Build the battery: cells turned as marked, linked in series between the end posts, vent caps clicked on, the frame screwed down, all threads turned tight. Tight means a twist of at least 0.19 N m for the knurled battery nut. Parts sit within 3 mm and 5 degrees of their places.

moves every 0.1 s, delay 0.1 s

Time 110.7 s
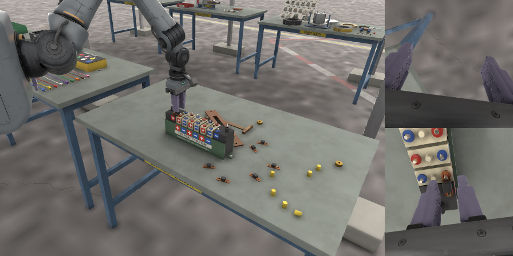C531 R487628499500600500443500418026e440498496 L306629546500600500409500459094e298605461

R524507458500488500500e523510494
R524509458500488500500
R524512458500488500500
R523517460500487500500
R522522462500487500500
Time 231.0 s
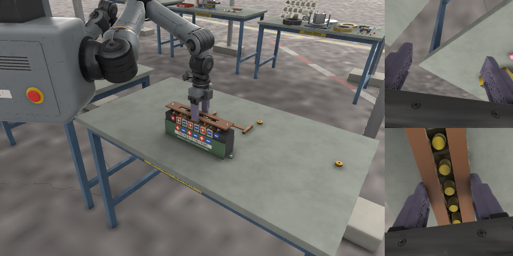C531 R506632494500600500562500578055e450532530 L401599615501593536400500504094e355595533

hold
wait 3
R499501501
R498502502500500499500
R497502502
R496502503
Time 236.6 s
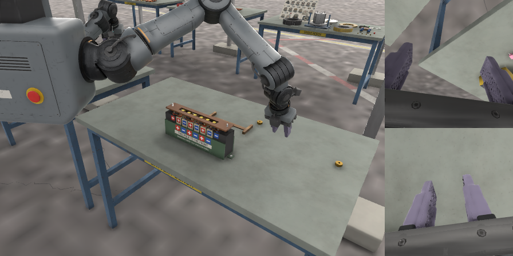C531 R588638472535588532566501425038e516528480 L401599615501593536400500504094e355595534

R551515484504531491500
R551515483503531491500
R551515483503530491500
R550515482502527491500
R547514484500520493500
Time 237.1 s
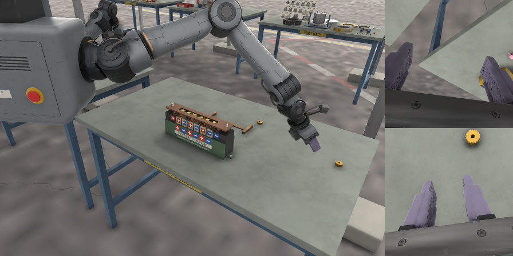C531 R616647462560579511517501401038e523539473 L401599615501593536400500504094e355595534

R542513486500513495500
R529513490500507497500
R515513495499503499500
R506508499
hold
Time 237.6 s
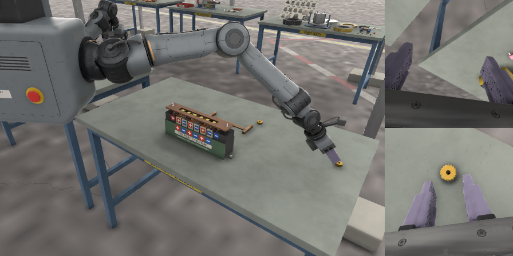C531 R629654457564577502504500400038e527551465 L401599615501593536400500504094e355595534

hold
hold
R507503501
R513508502
R515511500
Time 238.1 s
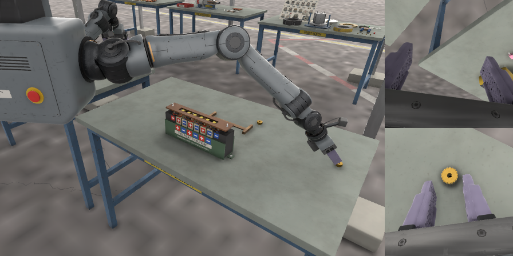C531 R632655458564577502504500400038e528555463 L401599615501593536400500504094e355595534

R515509500500500499500e504520478
R516502498500500497500e503515470
R512500497e503512468
R503508500500500501500e500516472
R497512503e499514484
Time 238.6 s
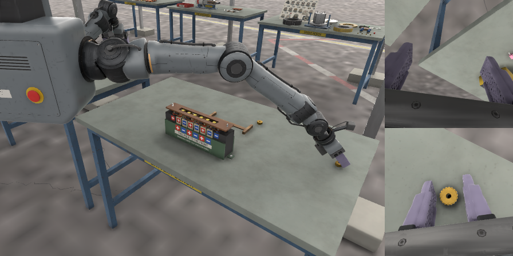C531 R638659457565576502504500400038e529564448 L402599615501593536400500504094e355595533

R497506503500500501500
R500500501
R501499500500500500462
R500500499
hold
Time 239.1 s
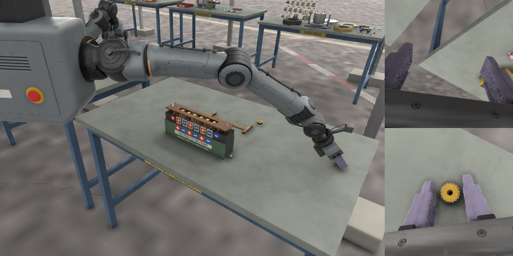C531 R637660458564576502504500400033e529566447 L401599615501593536400500504094e355595533

hold
hold
hold
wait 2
R494493503500499500500e501481509 Le501500500
R485485504500496500500
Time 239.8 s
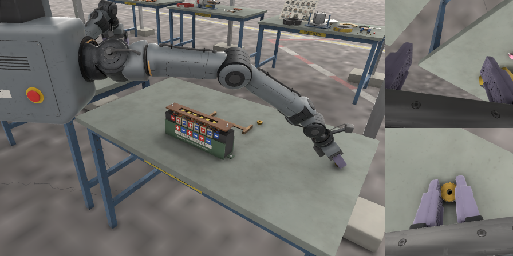C531 R636660458564576503504500400021e529563449 L401599615501593536400500504094e355595533

R472481506500489500500
R459483507500480501500
R453483507500471501500
R452483508500464500500
R452483510500461500500
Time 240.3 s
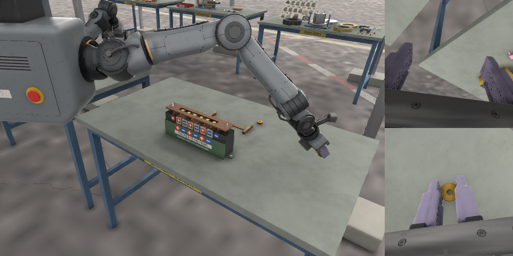C531 R615649462558576529545499411021e526541459 L401599615501593536400500504094e355595533

R452482512500460500500
R451483512500460501500
R450484510501460501500
R449484509501460500500e501501489
R448484509500459500500e499492484
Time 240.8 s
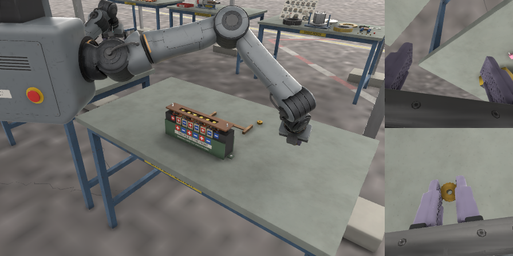C531 R591640467528577558590499456021e526540460 L401599615501593536400500504094e355595533

R448484508500459500500e498489483
R449483507500459500500e498489487
R448484506500459501500e496486491
R448484505500459501500e494482495
R449484504501459500500e492480500
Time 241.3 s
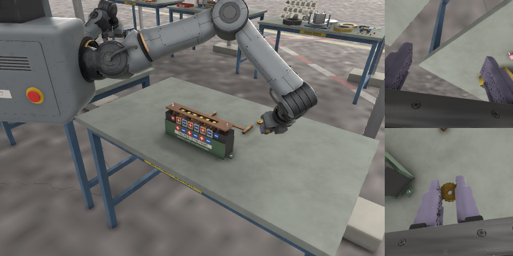C531 R560630470477577560593500536021e523531453 L401599615501593536400500504094e355595533

R450483503500461500500e490477507
R451483503500467501500e487475516
R456485503500475501500e485476520
R468493503500484500500e489483515
R481501502500492500500e494491508
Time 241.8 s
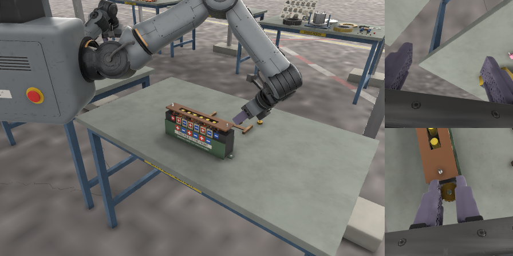C531 R537622472451577541563499577021e516518461 L401599615501593536400500504094e355595533

R491503501
hold
hold
hold
hold
R496501504
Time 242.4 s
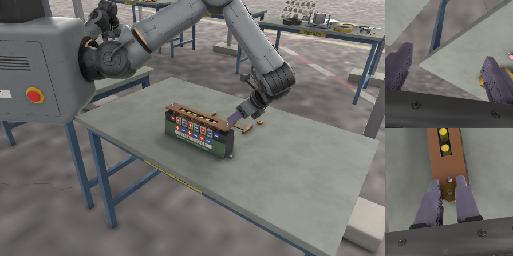C531 R534623472450577540561499579021e516517462 L401599615501593536400500504094e355595533

R491502508
R489503509
R490503508
R495503504
R499504501
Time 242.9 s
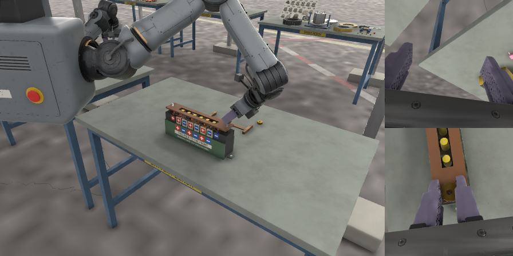C531 R530624476450577540561499579021e514516466 L401599615501593536400500504094e355595533

R500505500
R500505500
R500505500
R500505500
hold
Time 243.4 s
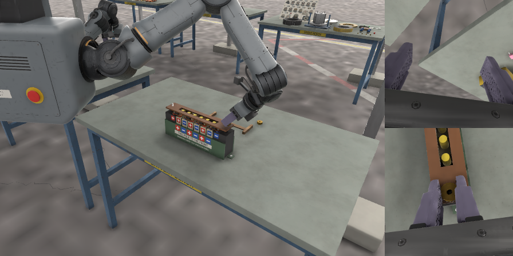C531 R530627476449577540561500579021e515518466 L401599615501593536400500504094e355595533

hold
R500500500
hold
hold
hold
R500500500500500500511
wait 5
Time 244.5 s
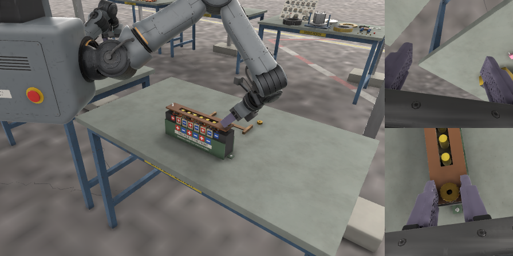C531 R530627476449577540561500579032e515518466 L401599615501593536400500504094e355595533

R500501500498498498500
R501503499494492492500
R501504499491486486500
R501504499488482480500
R501503499488480476500
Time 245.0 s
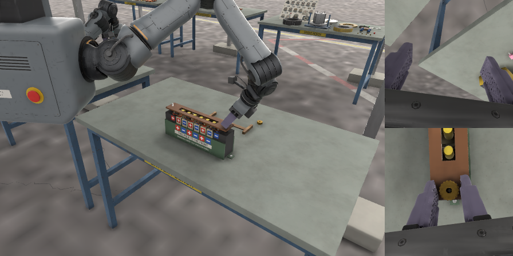C531 R530628475457587525549499587032e510516477 L401599615501593536400500504094e355595533

R501503499489479474500
R502503498491480475500
R502501499494483478500e459503538
R502500499497487484500
R501499499498494492500
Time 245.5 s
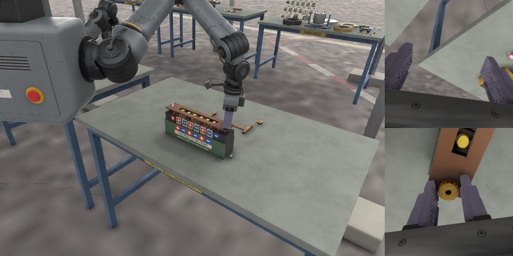C531 R531629474498600501513500599032e483516510 L401599615501593536400500504094e355595533

hold
R501500500500500500500
hold
hold
R499500500
R499500501500500500468
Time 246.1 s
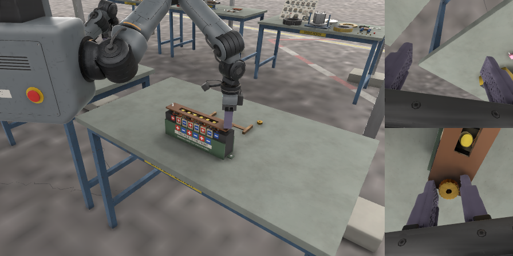C531 R531629474500600500512500599032e482516511 L401599615501593536400500504094e355595533

hold
hold
hold
hold
hold
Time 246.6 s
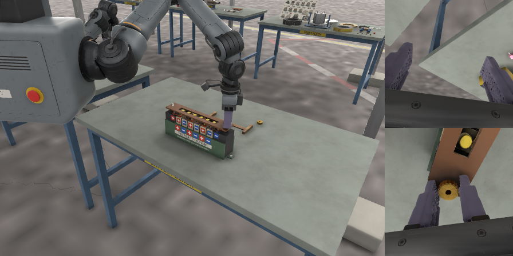C531 R531629474500600500512500599023e482516511 L401599615501593536400500504094e355595533

R500500500500502500500
R500500500500513500500
R500500500500527500500
R500500500501540500500e502490491
R500500500501548500500
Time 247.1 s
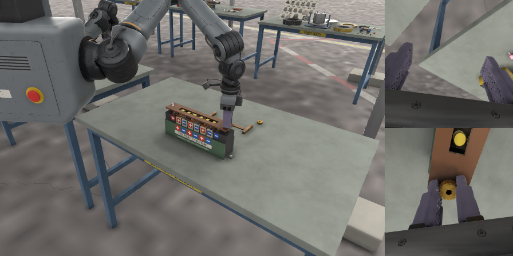C531 R531629474500600500539500592023e483514509 L401599615501593536400500504094e355595533

R500500500500551500500
R500500500500553500500e502489488
R500500500500553500500
R500500500500552500500
R500500500500552500500e502489488
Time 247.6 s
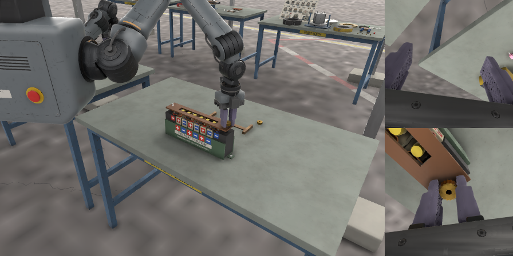C531 R531629474500600500598500519023e483509504 L401599615501593536400500504094e355595533

R500500500500553500500
R500500500500553500500
R500500500500552500500e502490487
R500499500500552499500
R500499500500552500500
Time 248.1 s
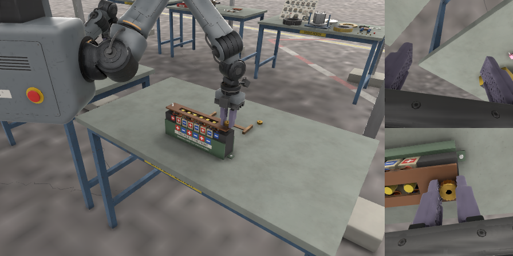C531 R531629474500600500570500428023e485503497 L401599615501593536400500504094e355595533

R500499500500552500500e503491486
R500499500500553500500
R500499500500553500500
R500499500500552500500e502492485
R500499500500552500500
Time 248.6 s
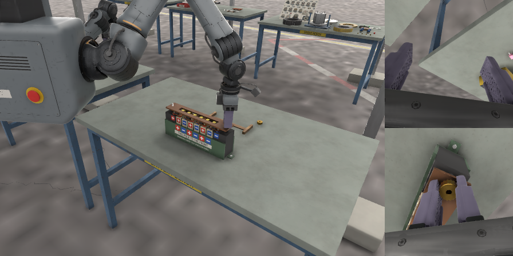C531 R531630474500600500477500403023e487499489 L401599615501593536400500504094e355595533

R500499500500553500500
R500499500500553500500e503493485
R500499500500552500500
R500499501500552500500e499499498
R500499501500552500500
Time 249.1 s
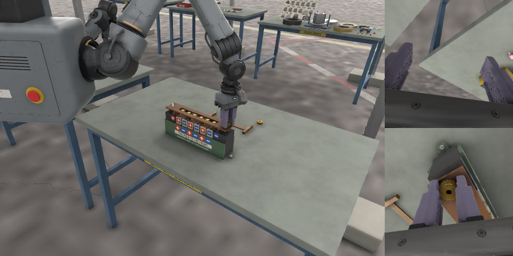C531 R531630474500600500406500466023e488497484 L401599615501593536400500504094e355595533

R500499501500552500500e498501504
R500499501500552500500
R500499500500547500500
R500499500500539500510
R500499500500524500500
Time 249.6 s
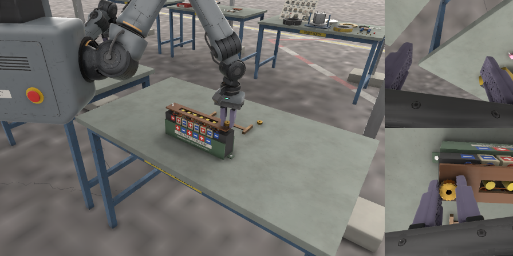C531 R531630474500600500416500555023e488496482 L401599615501593536400500504094e355595533

hold
hold
hold
hold
R500500500500499500500
R500500500500493500500
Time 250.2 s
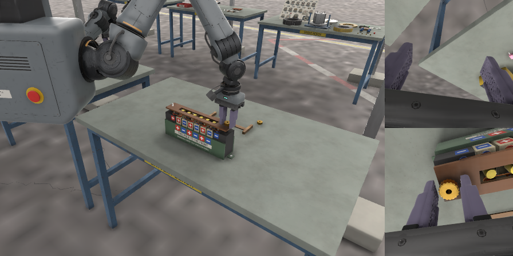C531 R531629474500600500425500566033e488496481 L401599615501593536400500504094e355595533

R500501500500484500500
R500501501500469500500
R500500500500455500500
R500500500500450500500
R500500500500449500500e497505513
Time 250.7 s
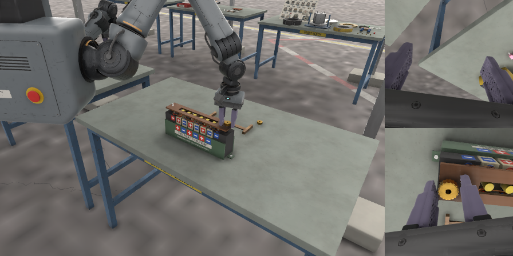C531 R531630474500600500401500517033e487498488 L401599615501593536400500504094e355595533

R500500500500449500500
R500500500500449500500
R500500500500448500500
R500500500500448500500e498506511
R500500500500449500500
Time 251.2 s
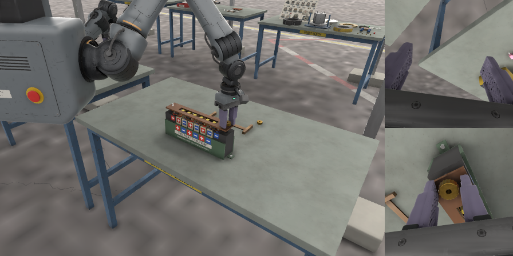C531 R531630474500600500431500428033e485502495 L401599615501593536400500504094e355595533

R500500500500449500500
R500500500500449500500
R500500500500448500500e498508510
R500500500500449500500
R500500500500449500500
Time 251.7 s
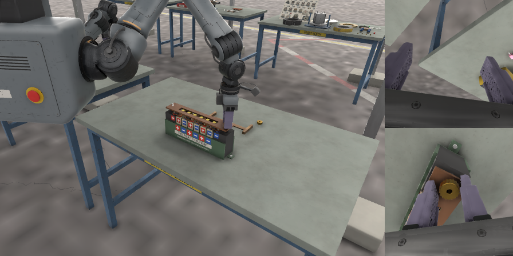C531 R531630475500600500521500402033e484506501 L401599615501593536400500504094e355595533

R500500500500449500500
R500500500500448500500e500509509
R500500499500448500500
R500500500500449500500
R500500500500449501500
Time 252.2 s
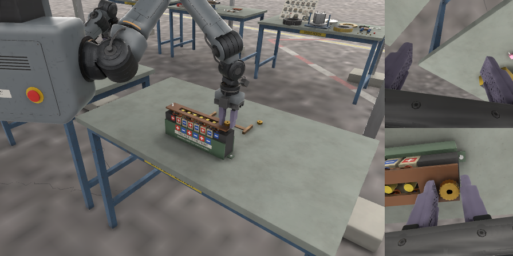C531 R531630474500600500593500462033e483512508 L401599615501593536400500504094e355595533

R500500500500449501500e500509507
R500500500500449500500
R500500500500448500500
R500500500500448500500e500510507
R500500500500449500500
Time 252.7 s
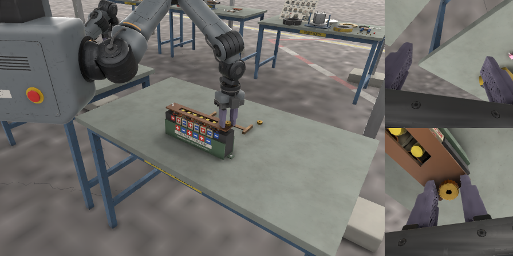C531 R531630475500600500583500556033e482518513 L401599615501593536400500504094e355595533

R500500500500449500500
R500500500500449500500e500510506
R500500500500454500500
R500500500500461500500
R500500500500477500500
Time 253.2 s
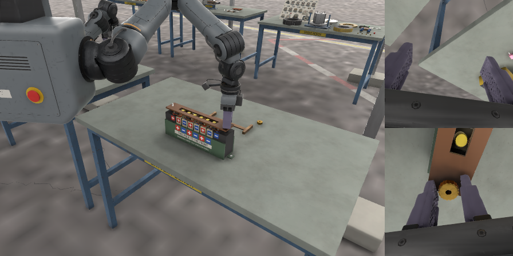C531 R531629475500600500514500599033e482522516 L401599615501593536400500504094e355595533

R500500500500492500500
hold
R500500500500500500467
hold
hold
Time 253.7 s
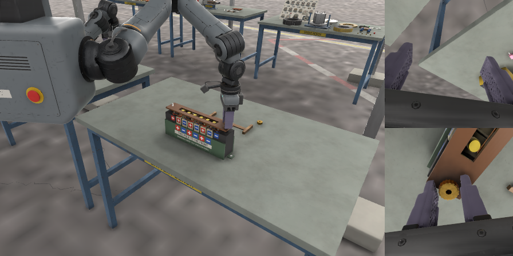C531 R531629474500600500493500600033e482524517 L401599615501593536400500504094e355595533

hold
hold
hold
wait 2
R500500500500513500500
R500500500500528500500e501492495
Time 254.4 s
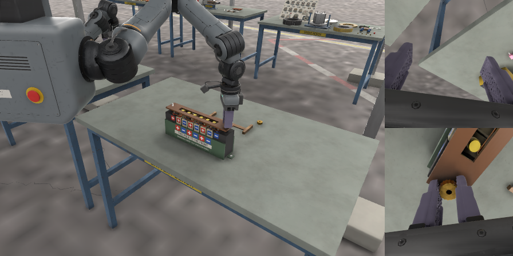C531 R531629474500600500501500600022e482523517 L401599615501593536400500504094e355595533

R500500500500541500500
R500500500500550500500
R500500500500554500500e502489490
R500500500500554500500
R500500500500554500500
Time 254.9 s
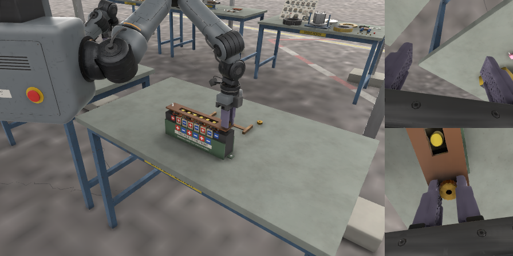C531 R531629474500600500579500561022e482517512 L401599615501593536400500504094e355595533

R500500500500555500500e502488489
R500500500500555500500
R500500500501554500500
R500500500500554500500
R500500500500555500500e502488488
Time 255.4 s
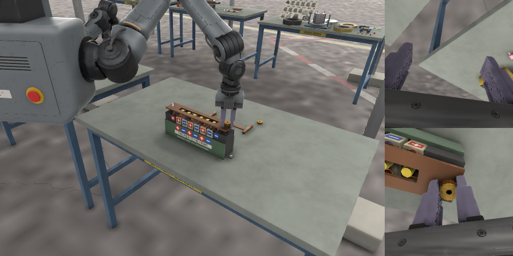C531 R531630474500600500593500463022e483512507 L401599615501593536400500504094e355595533

R500500500500555500500
R500500500500554500500
R500500500500554500500e502489488
R500500500500554500500
R499500500500554500500
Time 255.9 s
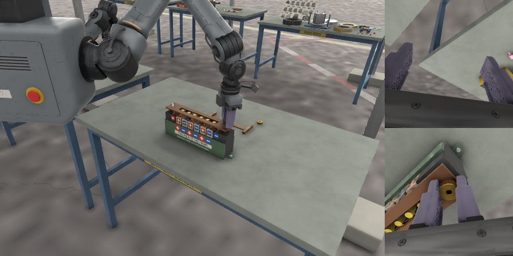C531 R531630474500600500516500401022e484506500 L401599615501593536400500504094e355595533

R499500500500555500500e502490487
R499500500500555500500
R500500500500554500500
R500500500500554500500e502491485
R500500501500555500500
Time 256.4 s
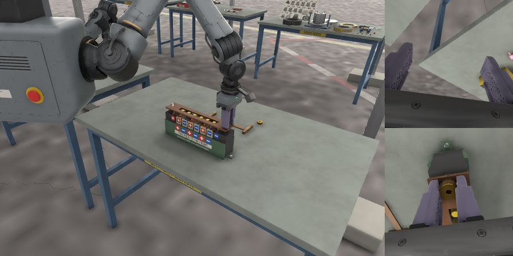C531 R531630474500600500431500428022e486502495 L401599615501593536400500504094e355595533

R500500501500555500500
R500500501500554500500e503492485
R500500501500554500500
R500500501500553500500
R500499501500548500500
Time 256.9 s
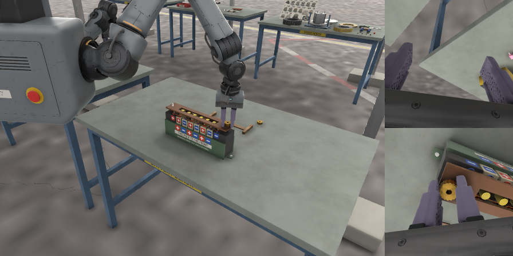C531 R531630474500600500405500532022e487497485 L401599615501593536400500504094e355595533

R500499501500540500510e503495486
R500499501500524500500
hold
hold
R500500500500499500500
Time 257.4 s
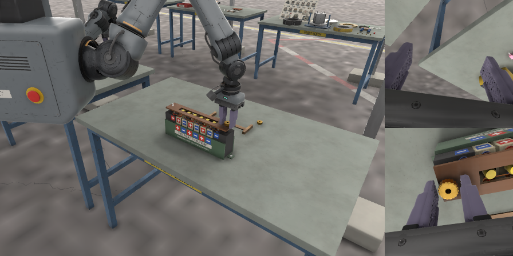C531 R531629475500600500424500565032e488496482 L401599615501593536400500504094e355595533

R500501499500493500500
R500501499500484500500
R500501500500468500500
R500500500500455500500
R500500500500450500500
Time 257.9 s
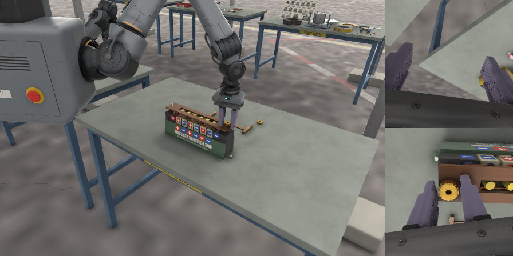C531 R531630474500600500403500525032e487498486 L401599615501593536400500504094e355595533

R500500500501449500500e498505512
R500500500501449500500
R500500500500448500500
R500500501500448500500e497507513
R500500501500449500500
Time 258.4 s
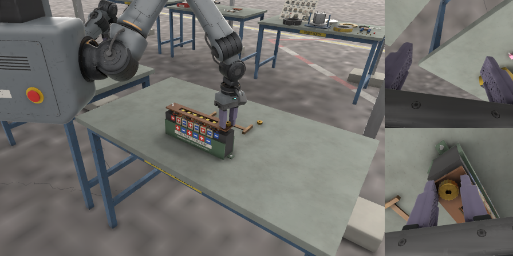C531 R531630475500600500425500434032e486501494 L401599615501593536400500504094e355595533

R500500499500449500500
R500500499500449500500e498507511
R500500500500449500500
R501500500500449500500
R500500500500448500500e498509511
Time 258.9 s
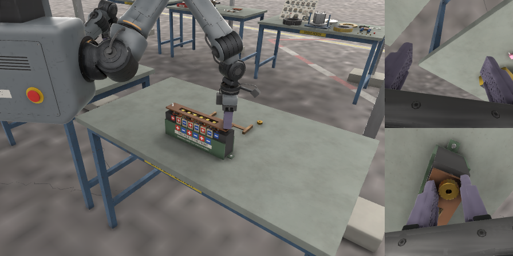C531 R531630474500600500512500401032e484506501 L401599615501593536400500504094e355595533

R500500500500448500500
R500500500500449500500
R500500500500449500500
R500500500500449500500e499508508
R500500500500449500500
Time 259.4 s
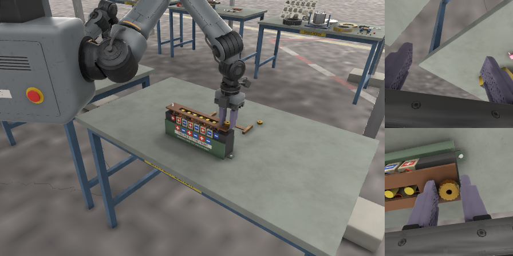C531 R531630474500600500589500454032e483511507 L401599615501593536400500504094e355595533

R500500500500448500500
R500500500500449500500
R500500500500449501500e500509507
R500500500500448501500
R500500500500449500500
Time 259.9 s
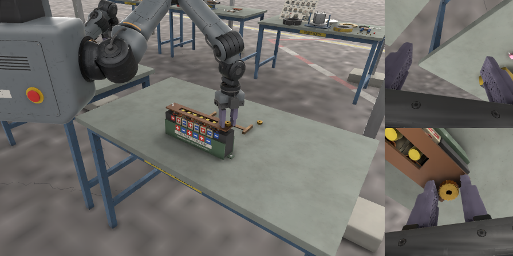C531 R531630475500600500588500548032e482517512 L401599615501593536400500504094e355595533

R500500500500449500500e499510507
R499501500500449500500
R500500500500449500500
R500500500500453500500e500509505
R500500500500461500500
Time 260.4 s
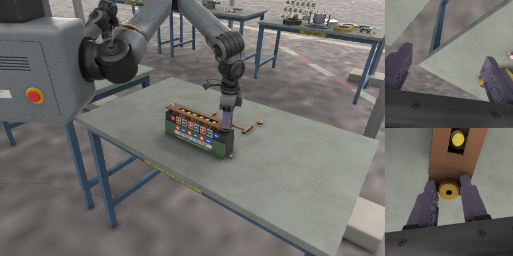C531 R531630475500600500512500599032e482523516 L401599615501593536400500504094e355595533

R500500500500477500500
R500500500
hold
R500500500500500500467
R500500500
hold
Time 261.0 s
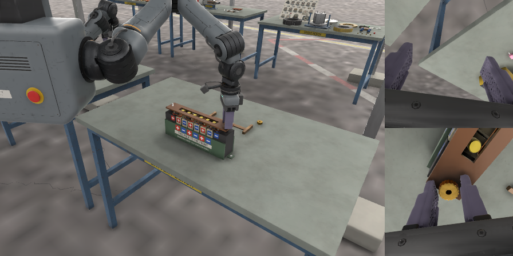C531 R531630475500600500492500600032e482524517 L401599615501593536400500504094e355595533

hold
hold
hold
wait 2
R500500500500513500500
R500500500500528500500
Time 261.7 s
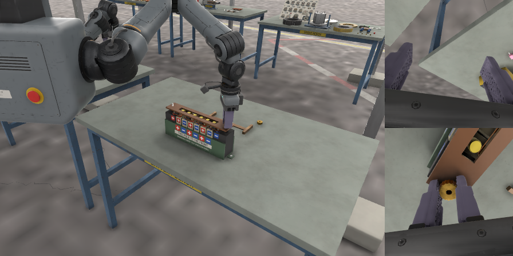C531 R531630474500600500494500600022e482523516 L401599615501593536400500504094e355595533

R500500500500541500500e502490493
R500500500500550500500
R500500500500554500500
R500500500500554500500e502488490
R500500500500554500500
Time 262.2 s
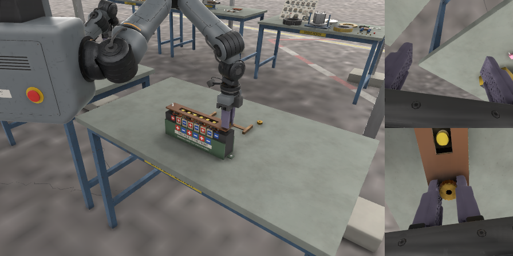C531 R531630474500600500572500569022e482518513 L401599615501593536400500504094e355595533

R500500500500555500500
R500500500501555500500
R500500500501554500500e502487488
R500500500500554500500
R500500500500555500500
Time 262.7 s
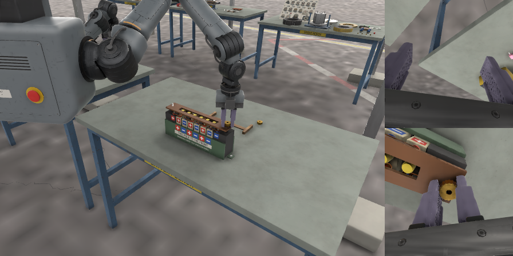C531 R531630475500600500597500474022e483512507 L401599615501593536400500504094e355595533

R500500500500555500500e502488488
R500500500500554500500
R500500500500554500500
R499500500500554500500
R499500500500555500500e502489486
